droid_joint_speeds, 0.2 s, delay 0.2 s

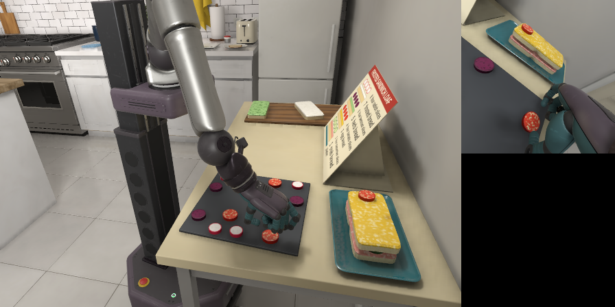R joints 49 58 7 92 72 25 -122, 515 -289 36, -1 0 -100, 98 18 -1, 30, tips 16 15 107, 16 78 108, 6 44 74, -10 41 66, -22 39 60. Torso joints 767. Base. Camera 683 -800 522, -40 78 -47, 90 44 -4

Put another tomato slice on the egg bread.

[0.11, 0.27, 0.15, -0.09, 0.14, -0.14, -0.30, 0.68, 0.000, 0.000, 0.000, 0.000, 0.000, 0.000, 0.000, 0.000, 0.000, 0.000, 0.000, 0.000, 0.000, 0.000, 0.000, 0.000, 0.000, 0.000, 0.00]
